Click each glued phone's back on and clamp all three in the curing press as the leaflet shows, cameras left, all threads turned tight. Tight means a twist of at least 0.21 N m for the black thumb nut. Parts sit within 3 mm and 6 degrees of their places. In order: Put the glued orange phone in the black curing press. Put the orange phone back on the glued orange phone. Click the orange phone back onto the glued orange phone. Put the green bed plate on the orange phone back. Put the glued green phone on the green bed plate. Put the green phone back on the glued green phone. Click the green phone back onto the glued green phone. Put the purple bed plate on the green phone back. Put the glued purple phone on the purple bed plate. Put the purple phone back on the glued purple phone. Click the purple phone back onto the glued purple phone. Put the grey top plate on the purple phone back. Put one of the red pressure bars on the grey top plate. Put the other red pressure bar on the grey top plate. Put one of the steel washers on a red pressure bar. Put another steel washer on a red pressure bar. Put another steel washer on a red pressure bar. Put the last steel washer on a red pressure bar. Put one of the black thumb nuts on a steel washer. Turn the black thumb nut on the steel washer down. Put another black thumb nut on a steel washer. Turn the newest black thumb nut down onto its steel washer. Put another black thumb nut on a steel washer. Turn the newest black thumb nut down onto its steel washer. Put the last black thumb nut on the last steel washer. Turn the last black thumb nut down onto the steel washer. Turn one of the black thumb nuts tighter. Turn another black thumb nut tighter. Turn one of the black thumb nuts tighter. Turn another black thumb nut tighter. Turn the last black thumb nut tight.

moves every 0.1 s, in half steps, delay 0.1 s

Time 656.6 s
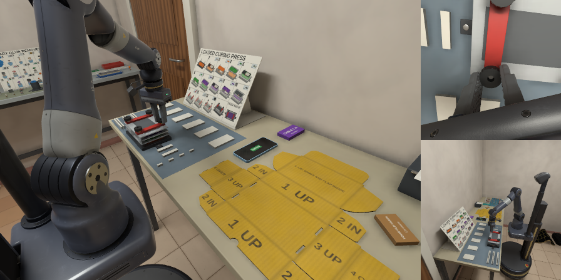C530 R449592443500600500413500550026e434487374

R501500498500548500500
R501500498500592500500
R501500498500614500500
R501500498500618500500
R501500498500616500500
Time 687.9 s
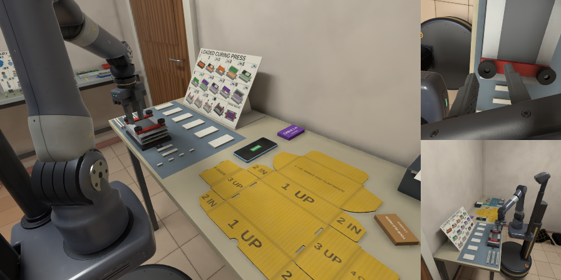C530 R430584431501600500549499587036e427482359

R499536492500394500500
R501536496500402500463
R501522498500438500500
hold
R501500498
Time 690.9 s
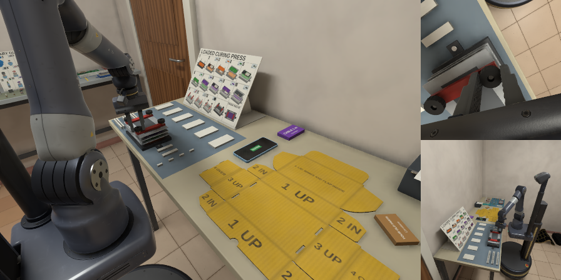C530 R430593429500600500408500461027e427483362

hold
hold
R500500497500504500511
hold
hold
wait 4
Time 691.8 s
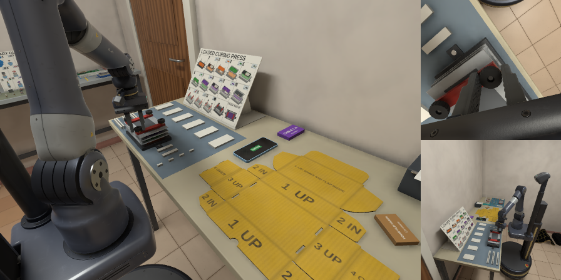C530 R430593429500600500404500471029e427483362

R501498498
R501492498
R500466497
R494440495
R483426486
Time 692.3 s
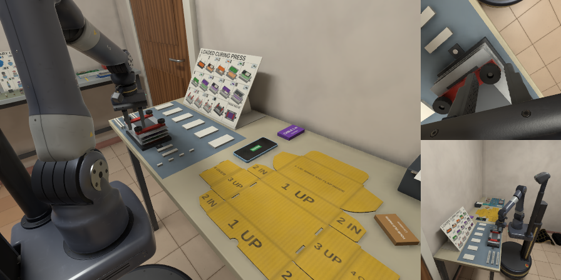C530 R430588428501600500404501472037e427482360

R472424477
R468424473
R469432474
R480458483
hold
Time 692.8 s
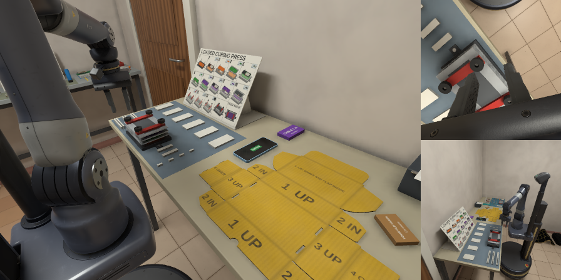C530 R422569423501600501404501472037e426480345

R501500498
hold
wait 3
R503500500
hold
hold
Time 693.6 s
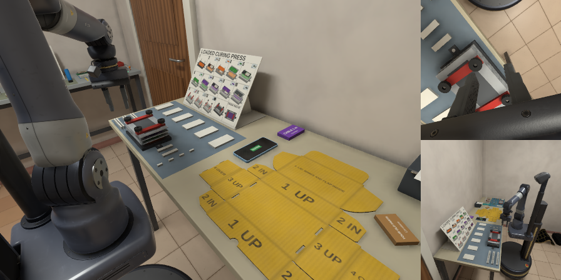C530 R422568422501600500404501472037e426480344

hold
hold
hold
hold
hold
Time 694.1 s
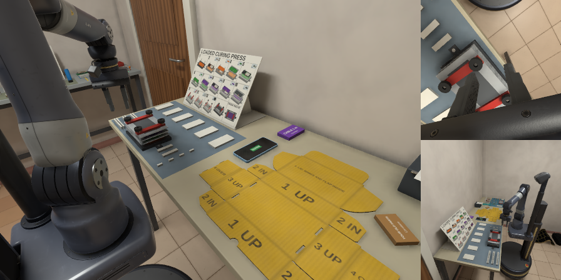C530 R422569423501600500404501472037e426480344

hold
hold
hold
hold
hold
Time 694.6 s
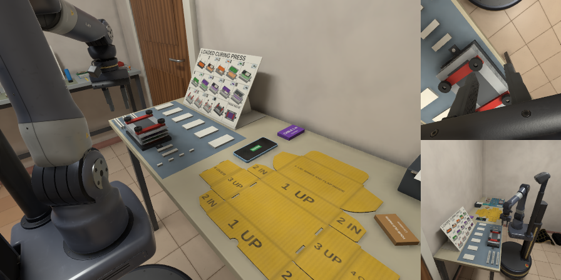C530 R422569423501600500404501472037e426480344

done
